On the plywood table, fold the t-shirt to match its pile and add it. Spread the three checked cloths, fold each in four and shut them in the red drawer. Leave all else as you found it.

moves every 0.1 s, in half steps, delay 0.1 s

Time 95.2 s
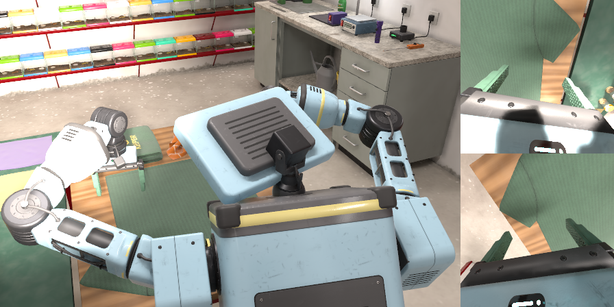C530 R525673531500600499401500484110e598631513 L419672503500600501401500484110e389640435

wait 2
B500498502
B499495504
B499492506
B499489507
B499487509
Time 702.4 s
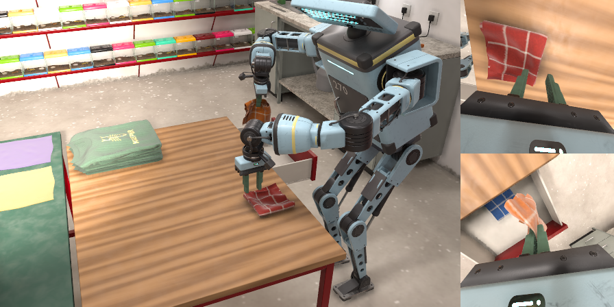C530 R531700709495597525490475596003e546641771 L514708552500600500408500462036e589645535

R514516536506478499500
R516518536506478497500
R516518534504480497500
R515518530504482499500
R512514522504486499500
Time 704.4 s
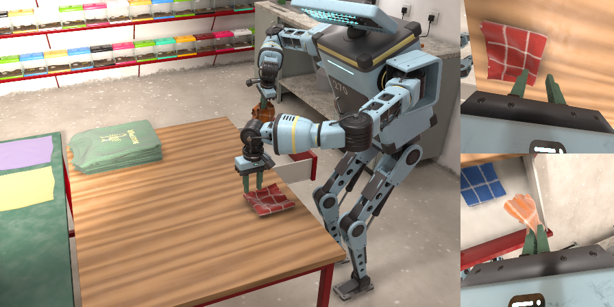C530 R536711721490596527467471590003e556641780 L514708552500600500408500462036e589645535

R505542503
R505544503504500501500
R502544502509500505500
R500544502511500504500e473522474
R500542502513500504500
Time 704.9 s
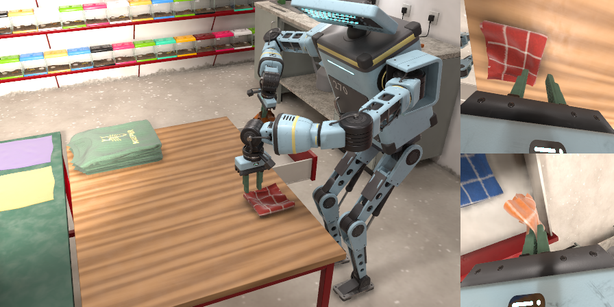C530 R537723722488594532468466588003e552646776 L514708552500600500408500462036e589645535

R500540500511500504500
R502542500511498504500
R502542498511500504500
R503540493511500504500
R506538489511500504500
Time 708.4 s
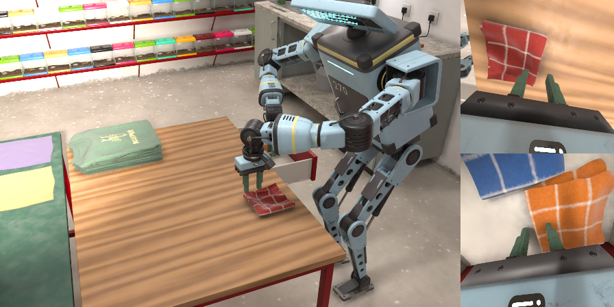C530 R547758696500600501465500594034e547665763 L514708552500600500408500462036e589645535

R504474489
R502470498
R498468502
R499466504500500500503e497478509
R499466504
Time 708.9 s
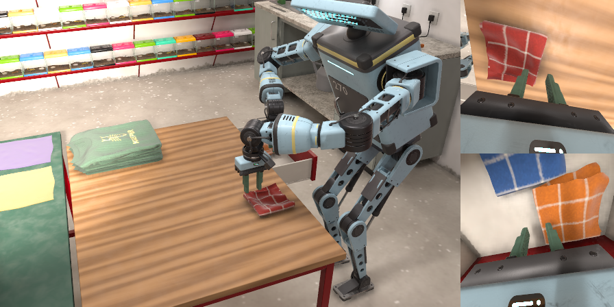C530 R548749695500600500465500594037e546662765 L514708552500600500408500462036e589645535

R497468507
R497468507
R497468509502500500500
R497470509504500501500
R496470511
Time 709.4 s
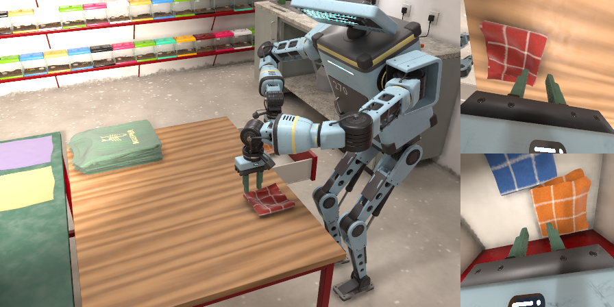C530 R547740697499600501465498594037e547657768 L514708552500600500408500462036e589645535

R494470511504500501500
R494470513
R492470513504500501500
R492470515
R492472515504500501500
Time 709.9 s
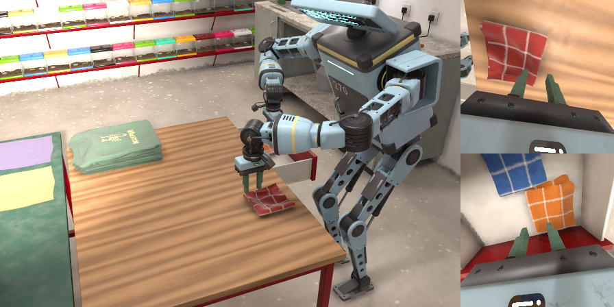C530 R545732700498600504465495594037e548652771 L514708552500600500408500462036e589645535

R492476515
R494482511502500500500
R495488509
R497494505
hold
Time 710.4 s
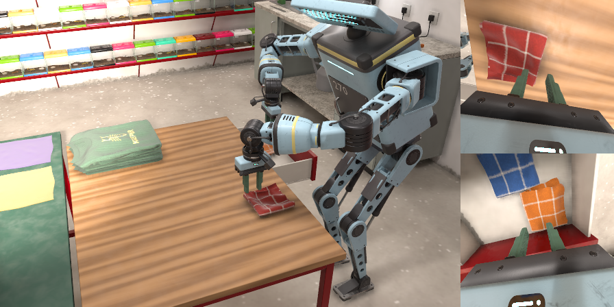C530 R544728703498600506465494594037e550649773 L514708552500600500408500462036e589645535

R500500500
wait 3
R498500500498504500500
R496498501494506501500
R492498503490510500500
R493498505488514498500
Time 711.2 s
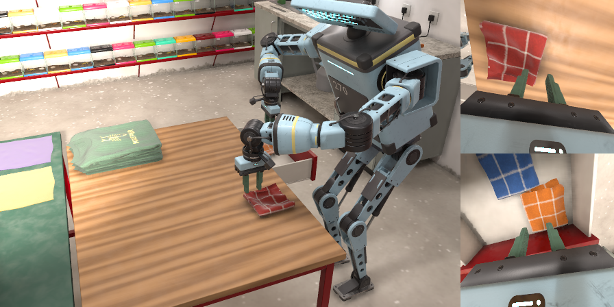C530 R543727703498600502470497595037e552648775 L514708552500600500408500462036e589645535

R491496506486516498500
R491496506484518499497
R493496505484518499500
R495496505484518499500
R492496503484518499500
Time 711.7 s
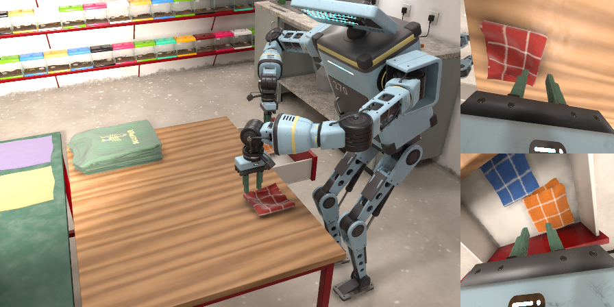C530 R541726705499599488486512598034e559643781 L514708552500600500408500462036e589645535

R492498503484518499500
R495498505484516499500
R495496505484516499500
R495496505484518499500
R495496505484518499500
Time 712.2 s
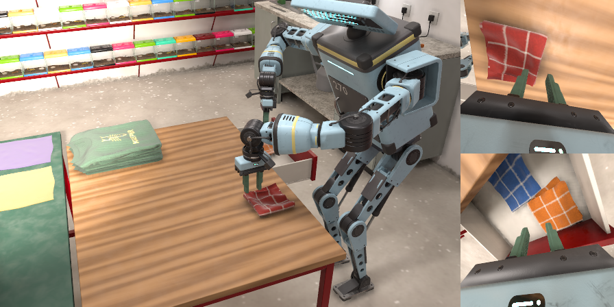C530 R539726706496596473503527596034e566639785 L514708552500600500408500462036e589645535

R497496505484518499500
R496496503484518499500
R496498503484518499500
R497498505484518501497
R499496504484516503500
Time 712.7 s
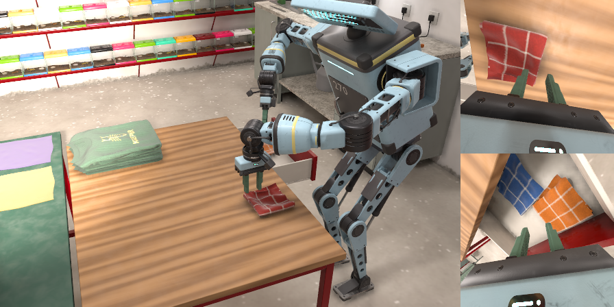C530 R538725707491591460519541589032e572634788 L514708552500600500408500462036e589645535

R499496504485516505500
R499496504485518505500
R501496506485518505500
R501498508485518507500
R503498508487518506500
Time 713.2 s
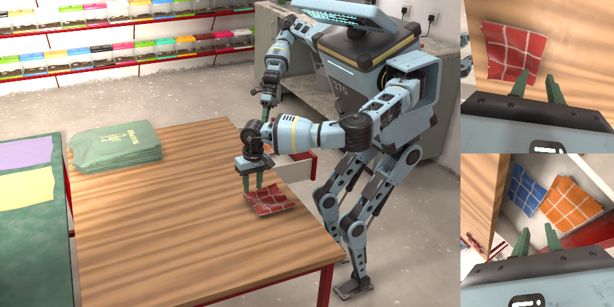C530 R538724709479584450531554578031e577630790 L514708552500600500408500462036e589645535

R505496507485518507500
R506494509485518507500
R510496511485520505500e540504511
R510496511487518504500e547510512
R507498505490510504500e525506506
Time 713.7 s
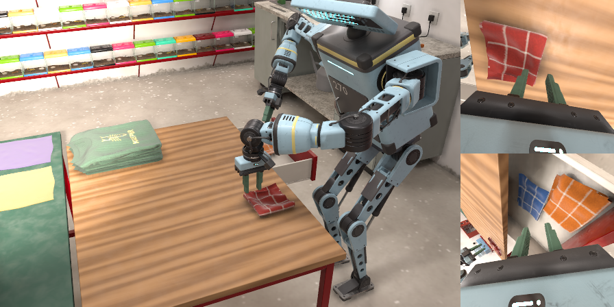C530 R540723711466576444540566564031e587630793 L514708552500600500408500462036e589645535

hold
Re489492498
Re486486498
hold
Re487492496
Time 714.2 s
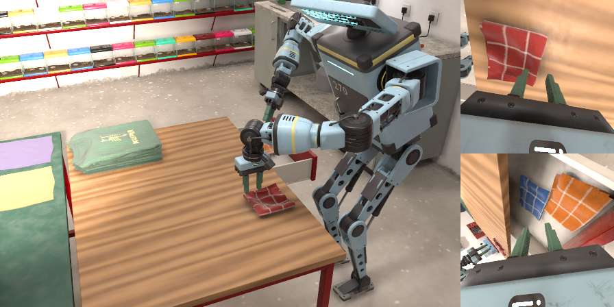C530 R540723711465575443541567562031e585629793 L514708552500600500408500462036e589645535

hold
Re485492494
R498498498
Re485488496
hold
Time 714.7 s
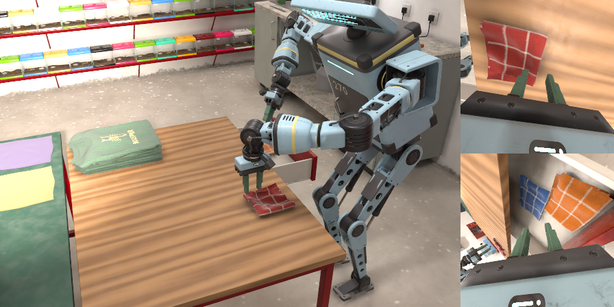C530 R540722711465575443541567562031e582626791 L514708552500600500408500462036e589645535

Re487494494
Re487490496
Re487490496
Re489492496
Re487490496
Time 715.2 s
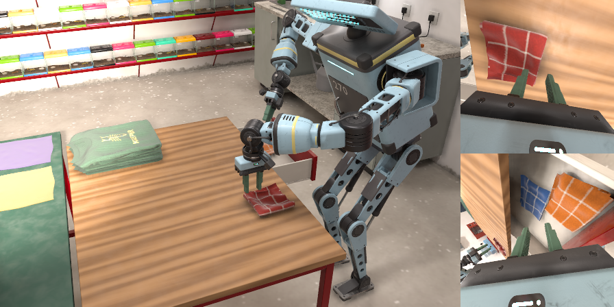C530 R540722711465575443541566563031e578624790 L514708552500600500408500462036e589645535

hold
Re487492494
Re485492492
Re485490492
Re485490492
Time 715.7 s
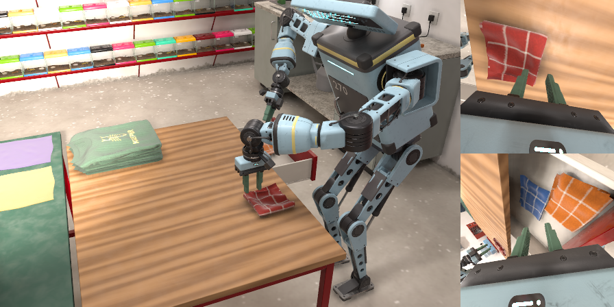C530 R540723711465575444541566563031e575622789 L514708552500600500408500462036e589645535

Re484494490
Re485492492
Re484494490
R500500500e485490492
Re482490491
